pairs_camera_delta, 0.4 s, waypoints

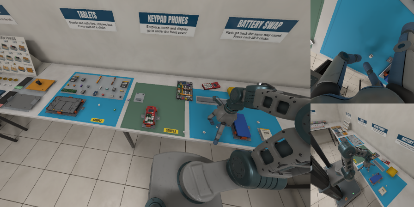R 362 122 693, 0 59 81, 93 29 -21, 14, tips 0 -16 157, 124 0 138, 0 17 158, -124 0 138. Base. Camera 692, 0 -59 -81

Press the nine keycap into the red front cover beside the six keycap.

position x=+26 y=+15 z=+18 rotation rx=-0.1 ry=+1.1 rz=+0.6 grip=-1 thumb thumb_x=+0 thumb_y=+0 thumb_z=+0 index index_x=+0 index_y=+0 index_z=+0 middle middle_x=+0 middle_y=+0 middle_z=+0 ring ring_x=+0 ring_y=+0 ring_z=+0 | base forward=+0 left=+0 turn_left=+0.0
